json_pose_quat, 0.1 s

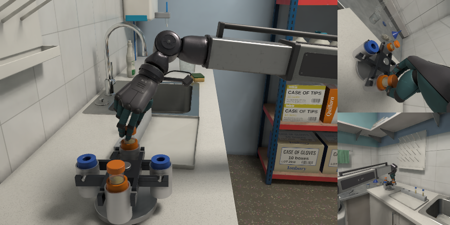R 802 164 159, 33 -9 -94, 33 94 3, 28, tips 15 26 122, 24 69 123, 6 69 123, -8 28 65, -17 31 57. Base. Camera 691 819 465, 2 -93 -37, -100 -2 0
{"arm": {"position": [0.802, 0.164, 0.159], "rotation": [0.174, 0.170, 0.970, -0.017], "gripper": 0.028, "thumb": [0.015, 0.026, 0.122], "index": [0.024, 0.069, 0.123], "middle": [0.006, 0.069, 0.123], "ring": [-0.008, 0.028, 0.065], "little": [-0.017, 0.031, 0.057]}, "base": [0.000, 0.000, 0.000]}

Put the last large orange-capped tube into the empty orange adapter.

{"arm": {"position": [0.802, 0.164, 0.158], "gripper": 0.029, "thumb": [0.015, 0.025, 0.122], "index": [0.024, 0.070, 0.123], "middle": [0.006, 0.070, 0.123], "ring": [-0.008, 0.028, 0.063], "little": [-0.016, 0.031, 0.058]}}
